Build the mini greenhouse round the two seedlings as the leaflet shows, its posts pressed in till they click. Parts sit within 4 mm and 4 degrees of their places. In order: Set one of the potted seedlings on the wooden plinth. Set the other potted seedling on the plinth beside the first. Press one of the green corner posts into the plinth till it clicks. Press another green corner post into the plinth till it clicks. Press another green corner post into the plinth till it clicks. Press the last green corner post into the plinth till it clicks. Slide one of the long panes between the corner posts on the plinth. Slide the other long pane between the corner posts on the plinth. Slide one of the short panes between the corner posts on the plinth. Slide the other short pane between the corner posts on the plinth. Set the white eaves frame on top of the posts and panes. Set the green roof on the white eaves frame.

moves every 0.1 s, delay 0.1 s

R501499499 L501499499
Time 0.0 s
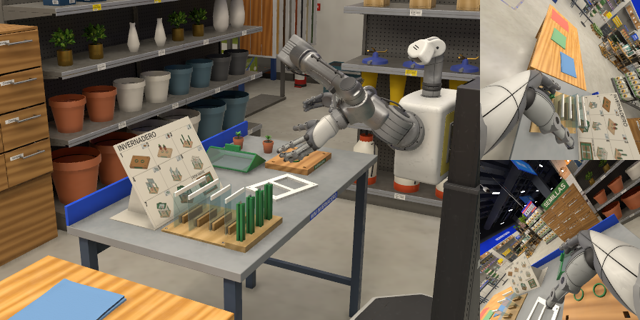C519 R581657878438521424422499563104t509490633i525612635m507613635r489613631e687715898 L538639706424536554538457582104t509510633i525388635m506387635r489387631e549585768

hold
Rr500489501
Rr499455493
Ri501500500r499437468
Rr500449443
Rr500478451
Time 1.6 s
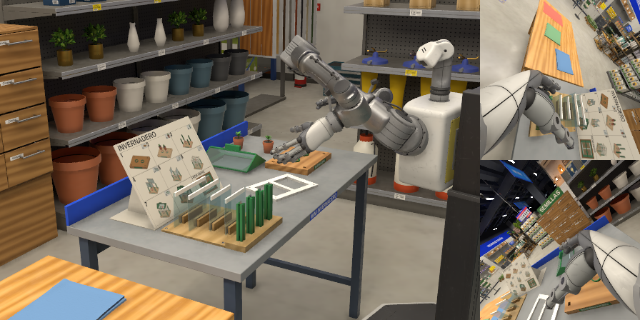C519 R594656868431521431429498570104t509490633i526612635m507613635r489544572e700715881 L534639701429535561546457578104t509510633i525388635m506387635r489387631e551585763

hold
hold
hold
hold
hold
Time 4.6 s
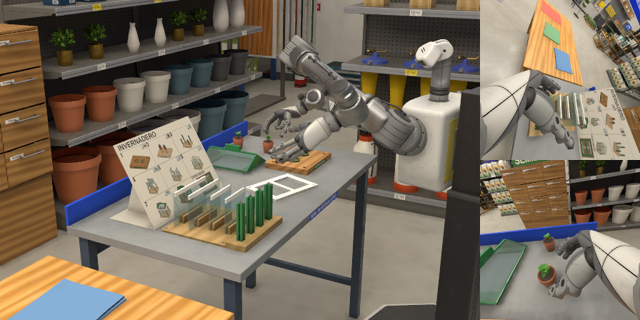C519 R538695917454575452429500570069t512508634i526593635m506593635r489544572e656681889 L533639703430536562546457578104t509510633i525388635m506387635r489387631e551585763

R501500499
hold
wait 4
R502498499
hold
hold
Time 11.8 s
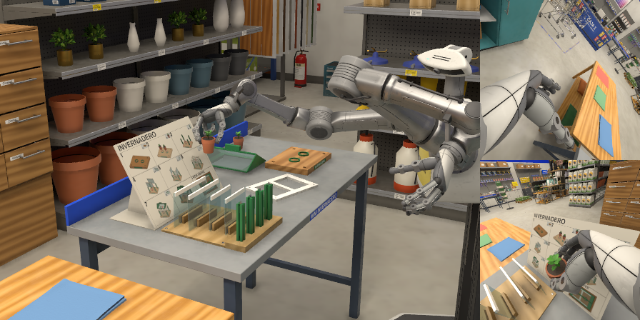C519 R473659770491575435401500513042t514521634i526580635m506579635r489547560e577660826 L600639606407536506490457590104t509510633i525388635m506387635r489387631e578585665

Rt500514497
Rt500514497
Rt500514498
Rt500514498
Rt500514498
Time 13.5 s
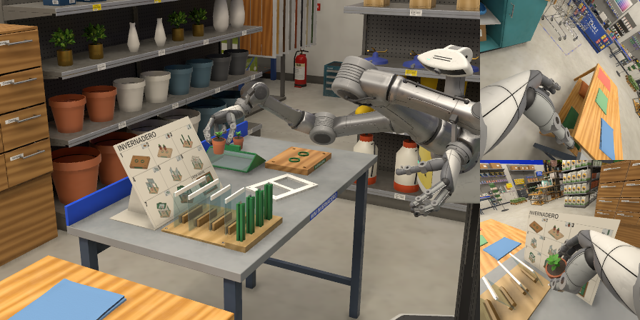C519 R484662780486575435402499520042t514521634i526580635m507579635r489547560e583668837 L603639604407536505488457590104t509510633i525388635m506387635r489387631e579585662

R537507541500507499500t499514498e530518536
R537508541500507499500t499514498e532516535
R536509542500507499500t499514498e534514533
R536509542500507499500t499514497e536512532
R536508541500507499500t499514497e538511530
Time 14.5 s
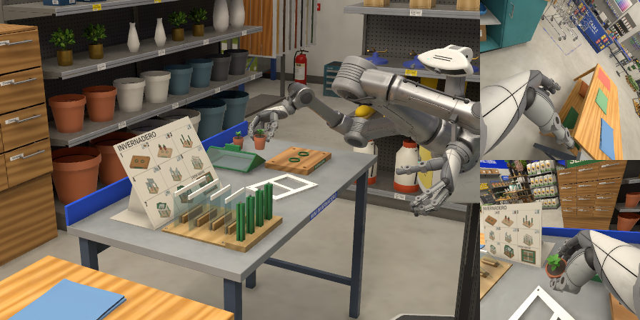C519 R522673824468575442412500548042t514521634i526579635m507579635r489547560e624683872 L603639605407536505488457590104t509510633i525388635m506387635r489387631e579585662

R536511540500507500500t499514497e547508516
R536512540500508499500t499514497e548506514
R535512540500508499500t499514497e547505511
R535514540500507499500t499514498
R535516539500507500500t499514498
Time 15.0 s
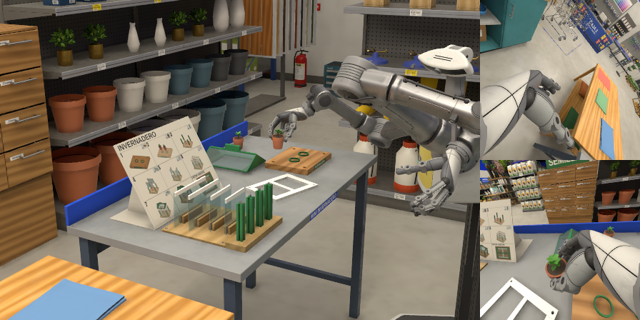C519 R541679846460575447420500560042t514521634i526580635m507579635r489547560e650686881 L603639605407536505488457590104t509510633i525388635m506387635r489387631e579585663

R533519537500508500500t499514498
R530521534500508500500t499514497e541512496
R524521526500506500500t499514497e532513493
R517520518500504499500t499514497e522512493
R510515510500503499500t499514498e513507496
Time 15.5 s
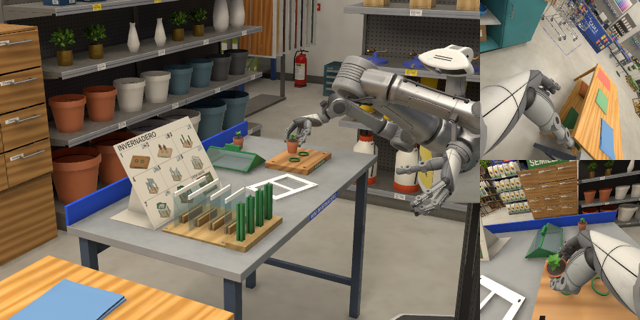C519 R556690863454575452428500569042t514521634i526580635m507579635r489547560e674691880 L603639605407536505488457590104t509510633i525388635m506387635r489387631e579585663

R505508504t499514498
R502502501t499514498
R501500500t499514497
Rt499514497
Rt499514497
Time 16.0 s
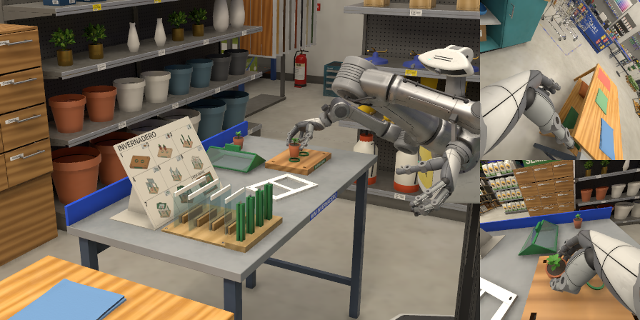C519 R558694865454575453429501571042t514521634i526580635m507579635r489547560e678694879 L603639605407536505488457590104t509510633i525388635m506387635r489387631e579585663

Rt499514497
Rt499514498
Rt499514498
Rt499514498
Rt499514497
R500498498t499514497
Rt499514497
Rt499514497
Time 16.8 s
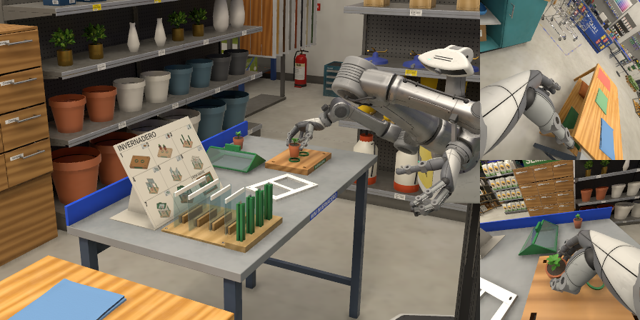C519 R557694865454575453429501571042t514521634i526580635m507579635r489547560e678693879 L603639605407536505488457590104t509510633i525388635m506387635r489387631e579585663

Rt499514498
Rt498514498
R501499499t498514498
R501500499t498514497m500495499
R502502499499500500500t498514497
R502505500t498514497
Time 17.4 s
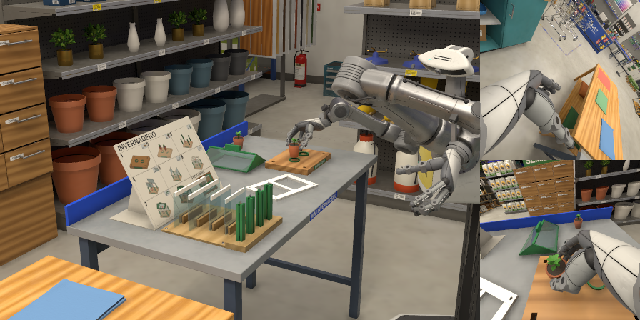C519 R557695865454575453429501571042t514521634i526579635m507579635r489547560e678694879 L603639605407536505488457590104t509510633i525388635m506387635r489387631e579585663

R502507500499500500500t498514498
R501507499499500500500t498514498
R501506499t498514498
R501504499t498514497
R501502499t498514497
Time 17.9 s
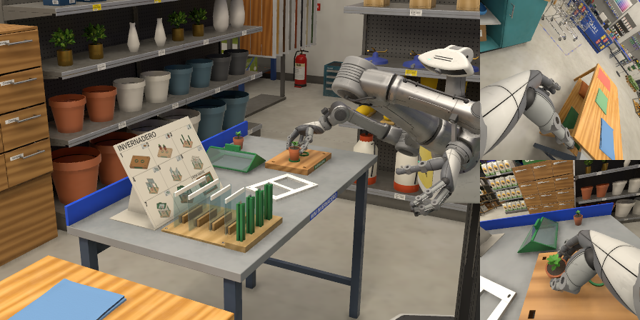C519 R558698865454574451429502570042t514521634i526580635m507579635r489547560e679696878 L603639605407536505488457590104t509510633i525388635m506387635r489387631e579585663

Rt498514497
Rt498514497
Rt498514497
Rt498514498
Rt498514498
Rt498514498
R501500499t499508498i500496499m500497499
Rt500501500i500499500m500499500
Rt500499500i500501500m500501500
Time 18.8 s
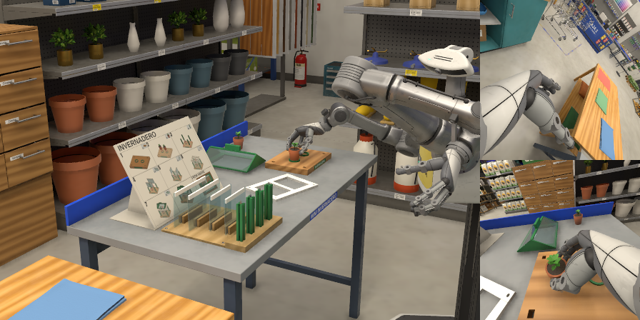C519 R558699865454574451429502571043t514521634i526580635m507580635r489547560e680696878 L603639605407536505488457590104t509510633i525388635m506387635r489387631e579585663

hold
Rt500499500i500501500m500501500
Ri500501500m500501500
Rt499496500i500504500m500504500
Rt499494500i500506500m500507500r500498505
Rt499495500r500497507
Rt500498500r500497507
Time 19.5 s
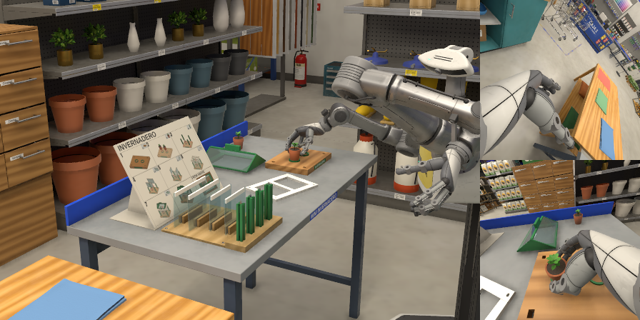C519 R558699865454574451429502571055t513514634i526586636m507586635r489546563e680696878 L603639605407536505488457590104t509510633i525388635m506387635r489387631e579585663

Rr500499505
Ri499501500r500500504
R501497500t500499500i499502500m500502500
R503495502
R506491506i500501500
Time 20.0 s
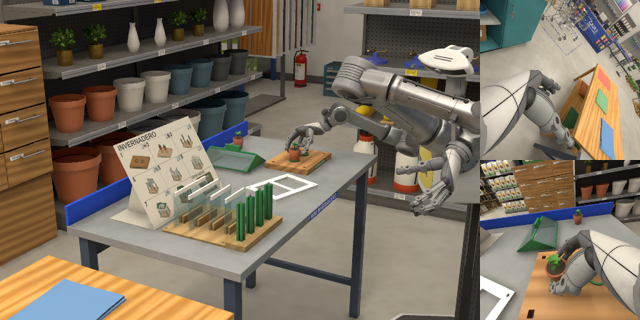C519 R558699865454574451429502571060t512513634i525589636m507589635r489544571e680696878 L603639605407536505488457590104t509510633i525388635m506387635r489387631e579585663

R508485512500501500500t500499500
R508482521500503501500t500497500i500503500m500503500e504493503
R506482531500505501500t499496500i500504500m500504500e502494503
R501485541500506500500
R496490547500508500500
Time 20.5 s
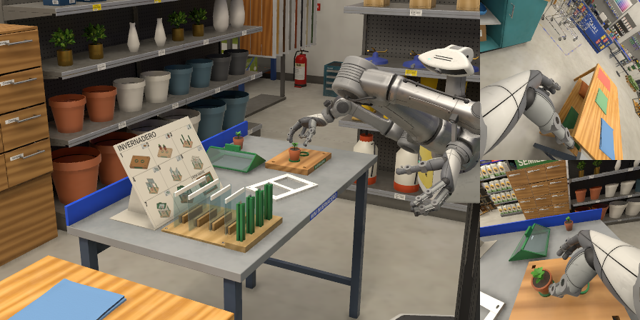C519 R561691877451574454433502574067t512510634i525592636m507593635r489544571e682692879 L603639605407536505488457590104t509510633i525388635m506387635r489387631e579585663

R490493549500509501500
R484495549501510501500e482493505
R479497548501510501500e475494504
R473498545501510501500e469493504
R467499541501511501500e463492503
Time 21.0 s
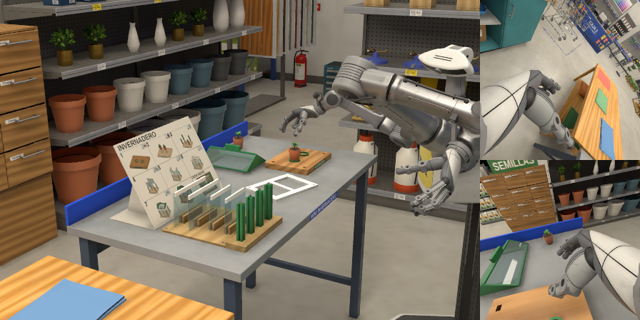C519 R553689904443573462446502584068t512509634i525593636m507593635r489544571e674687883 L603639605407536505488457590104t509510633i525388635m506387635r489387631e579585663

R462500536501511501500e458491502
R458501530501510501500e453491499
R454502525502510501500e449493495
R451503520502511501500e447492492
R450506514501511501500e446491489
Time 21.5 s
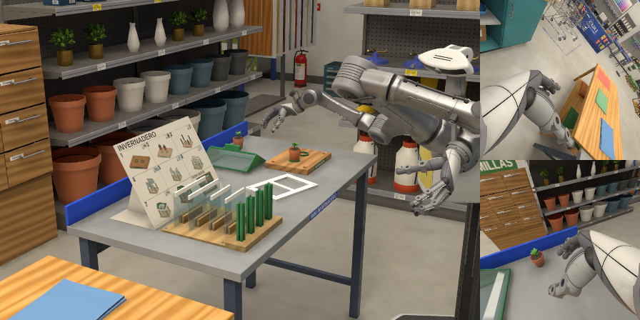C519 R530690923437573472461501592068t512509634i525593636m507594635r489544571e651683883 L603639605407536505488457590104t509510633i525388635m506387635r489387631e579585663

R454508509501509500500e450491486
R462509504502507501500e458494486
R473508501502505501500e470497488
R484506499501504500500
R492503499
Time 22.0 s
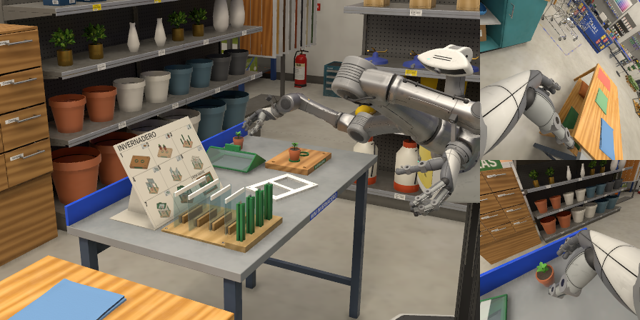C519 R510696928434573481473501596068t512509634i525593636m507594635r489544571e629679877 L603639605407536505488457590104t509510633i525388635m506387635r489387631e579585662

hold
hold
hold
R498501497
R495505496
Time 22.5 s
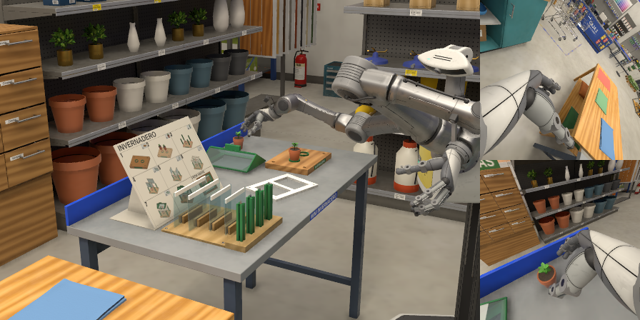C519 R508696928434573482474500597068t512509634i525593636m507594635r489544571e626678876 L603639605407536504488457590104t509510633i525388635m506387635r489387631e579585662

R490509495500500501500
R487512495t500501500i500499500m500498500
R486514495m500499500
R487513495t500506500i500497500m500497500r500500499
R492509496501500500500t500501500i500499500m500499500r500499500
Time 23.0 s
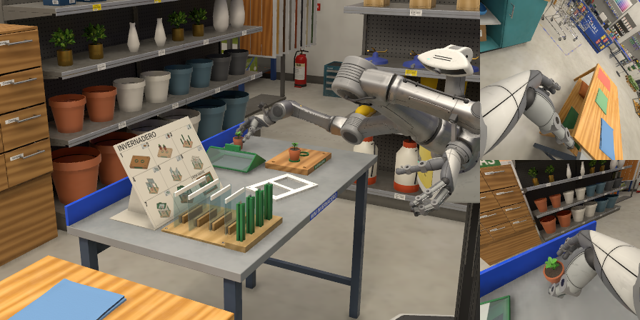C519 R501704925433572482474500597065t512511634i525592636m507592635r489544571e620679872 L603639605407536505488457590104t509510633i525388635m506387635r489387631e579585662

R496504497
R499501498t500505500i500497500m500496500
R500499499t500500499i500499500m500499500
Rt500503500i500498500m500498500
Rt500498500i501500500m500501500
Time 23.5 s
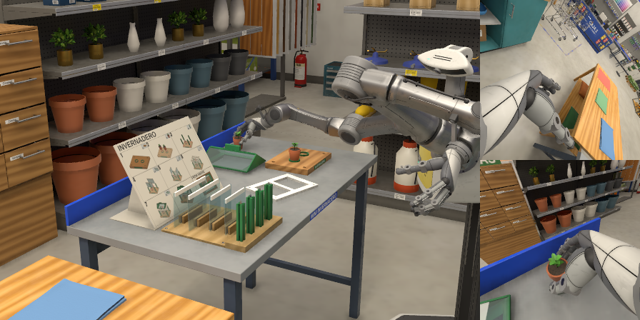C519 R499706925433572482474500597060t513513634i525590636m507589635r489543571e618679871 L603639605407536504488457590104t509510633i525388635m506387635r489387631e579585662

Rt500501500i500499500m500498500
Rt501504500i500495500m500495500
hold
Rt501504500i500495500m500495500
Rt501504500i500495500m500495500
Ri500495500m500495500
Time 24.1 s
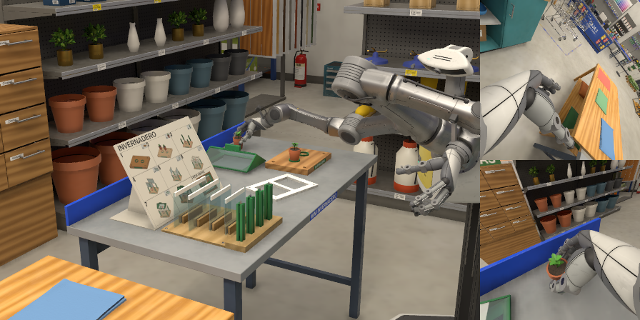C519 R499706925433572482474500597048t513518634i526583636m507582635r489543571e618679871 L603639605407536504488457590104t509510633i525388635m506387635r489387631e579585662

Rt501504500i500495500m500495500
Rt500499500i500494500m500499500
Rt500501500i500499500m500499500
Rt501507499i500498499m500497499
Rt501514498i499496499m500494498r500500497
Rt501516498i499493499m500493498
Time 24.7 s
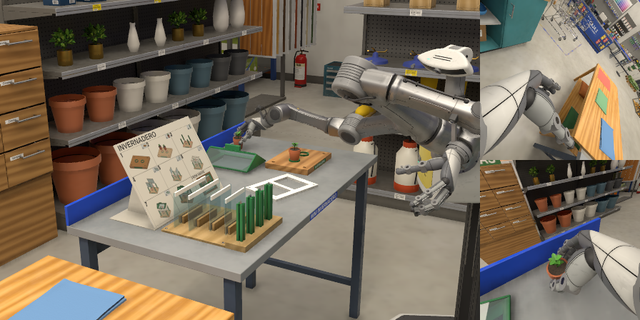C519 R499706925433572482474500597044t513519634i526579635m507579636r489543571e618679871 L603639605407536505488457590104t509510633i525388635m506387635r489387631e579585662

Rt501514498r500500497
R501496499t501515498i499492499m500492498r500500497
R502493498t501515498r500500497
R503486498t501515497r500500497
R505481497500499500500t501515497r500501497
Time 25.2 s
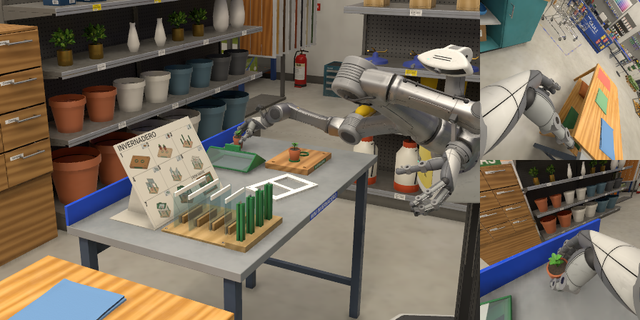C519 R499704925433572482474500597042t514520634i525578636m507579635r489543565e618679871 L603639605407536504488457590104t509510633i525388635m506387635r489387631e579585662

R513477492500497501500t501515497r500501497
R524475487500495500500t501515497e524508510
R534477482499492500500t501515497r500501498
R540480478499491500500t501515497
R544484475499490500500t501515497r500502499
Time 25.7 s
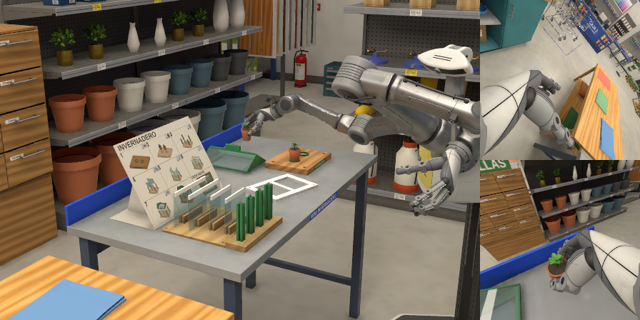C519 R513692917435572476465500594042t514520634i525578636m507579635r489545561e634682878 L603639605407536504488457590104t509510633i525388635m506387635r489387631e579585662

R547487473499489500500t501515497e545511511
R548489473499489500500t501515497r500501499
R547490473499489500500t501515497
R547491473499489500500t501515498e543505505
R548493473498489500500t501515498e542507502
